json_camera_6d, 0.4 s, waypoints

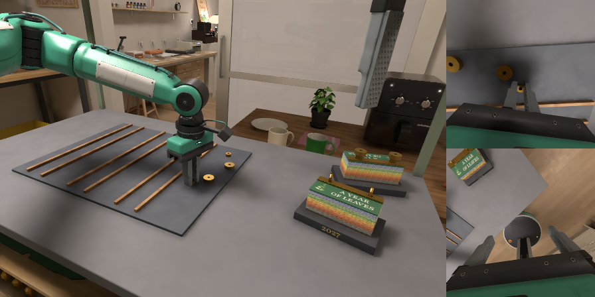R 156 -24 187, -4 90 43, 51 39 -77, 110. L -79 76 682, -4 90 43, -62 31 -72, 14. Base. Camera 387, 4 -90 -43
{"right": {"position": [0.156, -0.024, 0.187], "rotation": [0.857, -0.191, 0.479, 0.515, 0.386, -0.766], "gripper": 0.110}, "left": {"position": [-0.079, 0.076, 0.682], "rotation": [0.785, 0.291, -0.546, -0.618, 0.315, -0.721], "gripper": 0.014}, "base": [0.000, 0.000, 0.000]}

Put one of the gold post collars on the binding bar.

{"right": {"position": [0.157, -0.024, 0.186], "rotation": [0.857, -0.192, 0.479, 0.515, 0.387, -0.765], "gripper": 0.110}, "left": {"position": [-0.069, 0.049, 0.666], "rotation": [0.786, 0.291, -0.545, -0.617, 0.317, -0.721], "gripper": 0.007}, "base": [0.000, 0.000, 0.000]}
